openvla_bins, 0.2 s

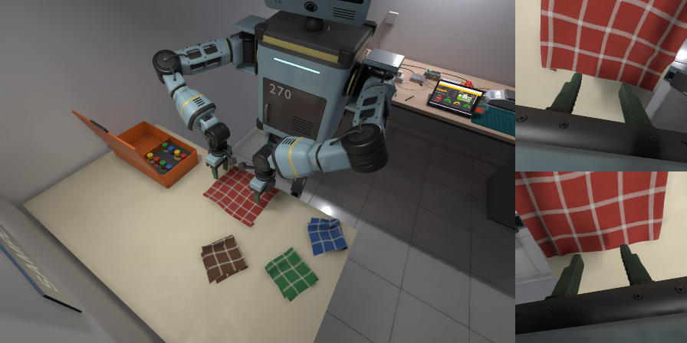R -159 2 1010, -6 66 75, -54 61 -58, 53. L 15 93 932, -6 67 74, 54 -60 59, 54. Base. Camera 831, 6 -67 -74

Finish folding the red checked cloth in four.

126 135 135 128 130 130 123 126 137 135 128 130 131 125 128 128 128
